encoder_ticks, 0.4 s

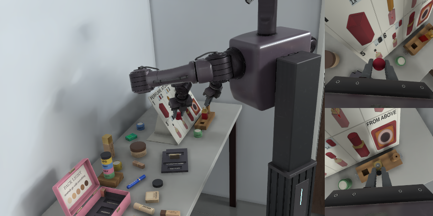R joints 18 7 -17 90 -47 -75 -130, 574 -85 127, 41 12 -90, 27 -96 0, 13. L joints 78 54 -99 116 -56 -35 -47, 488 167 168, 45 -8 -89, -17 -99 0, 29. Torso joints 836. Base. Camera -933 1017 971, 80 -43 -42, -50 -86 -9
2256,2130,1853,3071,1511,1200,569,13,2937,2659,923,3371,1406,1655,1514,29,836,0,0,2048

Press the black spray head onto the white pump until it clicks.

2255,2128,1856,3073,1509,1198,569,0,2945,2632,902,3359,1418,1648,1529,1,835,0,0,2048
